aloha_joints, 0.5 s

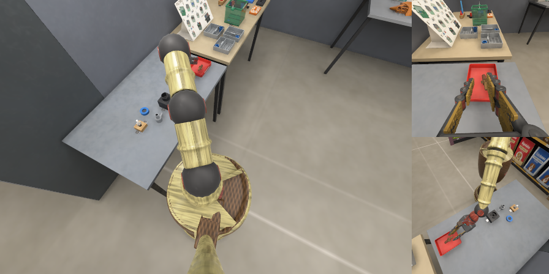R joints 64 53 17 64 -91 30 -63, 311 -872 136, -17 -78 -60, -98 21 0, 32. Torso joints 264. Camera -10 119 937, 10 -45 -89, -97 -23 0
[1.108, 0.924, 0.300, 1.122, -1.590, 0.522, -1.097, 0.24, 0.264]

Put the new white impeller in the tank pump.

[1.025, 0.756, 0.279, 1.390, -1.347, 0.444, -1.361, 0.35, 0.264]
